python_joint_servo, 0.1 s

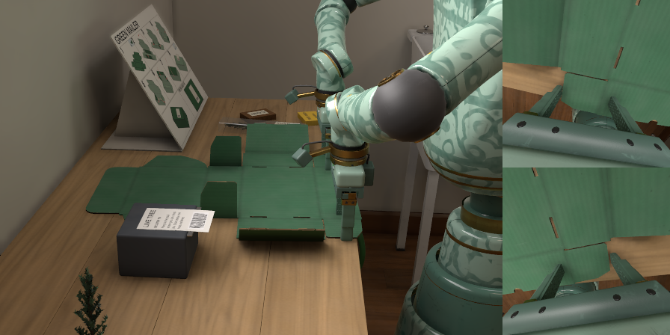R joints 73 44 -107 122 81 -84 110, 322 -163 814, 0 3 -100, 1 -100 -3, 86. L joints 73 41 -107 121 82 -85 112, 322 149 814, 0 -3 -100, -1 -100 3, 85. Torso joints 348. Base. Camera 483 1293 1391, 1 -92 -38, -100 -1 0
right.servo_j([1.271, 0.764, -1.867, 2.132, 1.412, -1.470, 1.924])
right.gripper.move(0.086)
left.servo_j([1.266, 0.722, -1.859, 2.119, 1.423, -1.487, 1.947])
left.gripper.move(0.085)
torso.move(0.348)
base.move(0.000, 0.000, 0.000)

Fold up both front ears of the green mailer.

right.servo_j([1.265, 0.759, -1.866, 2.122, 1.404, -1.451, 1.913])
left.servo_j([1.258, 0.714, -1.855, 2.107, 1.419, -1.471, 1.933])
